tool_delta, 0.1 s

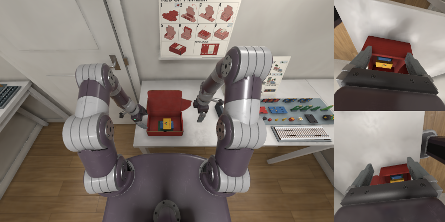R 194 657 405, 0 100 -1, 0 -1 -100, 94. L -140 728 396, 39 92 0, 0 0 100, 94. Base. Head 0 57. Camera 810, 0 84 54, 100 0 0

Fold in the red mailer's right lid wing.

R484473500 L503499509500502500500 B500500500
